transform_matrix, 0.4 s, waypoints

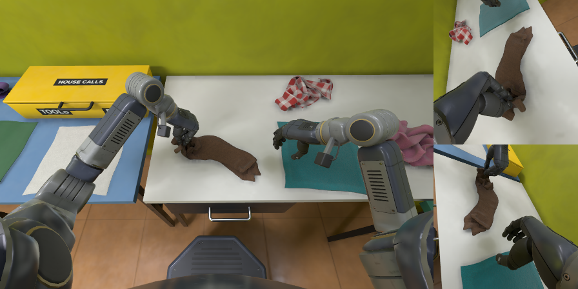R 402 -212 888, 0 0 -100, 70 71 0, 40, tips 15 19 125, 21 75 125, 4 74 125, -13 75 122, -28 77 109. L 460 111 852, -8 25 -96, -30 92 26, 0, tips 15 -39 124, 21 -51 126, 3 -48 125, -13 -47 122, -28 -49 110. Base. Head 0 58. Camera 102 -1 1405, 53 0 -85, 0 -100 0
right matrix: -0.710 0.704 -0.004 0.402 0.704 0.710 -0.002 -0.212 0.001 -0.004 -1.000 0.888; gripper: 0.040; thumb: 0.015 0.019 0.125; index: 0.021 0.075 0.125; middle: 0.004 0.074 0.125; ring: -0.013 0.075 0.122; little: -0.028 0.077 0.109
left matrix: -0.950 -0.303 -0.080 0.460 -0.313 0.916 0.252 0.111 -0.003 0.264 -0.965 0.852; gripper: 0.000; thumb: 0.015 -0.039 0.124; index: 0.021 -0.051 0.126; middle: 0.003 -0.048 0.125; ring: -0.013 -0.047 0.122; little: -0.028 -0.049 0.110
base: 0.000 0.000 0.000
head: -0.001 1.012

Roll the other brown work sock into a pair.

right matrix: -0.710 0.704 -0.004 0.402 0.704 0.710 -0.002 -0.212 0.002 -0.004 -1.000 0.888; middle: 0.004 0.075 0.125
left matrix: -0.953 -0.280 -0.119 0.467 -0.304 0.871 0.385 0.086 -0.004 0.403 -0.915 0.854; thumb: 0.021 -0.080 0.100; index: 0.018 -0.025 0.113; middle: 0.006 -0.035 0.118
head: 0.001 1.012
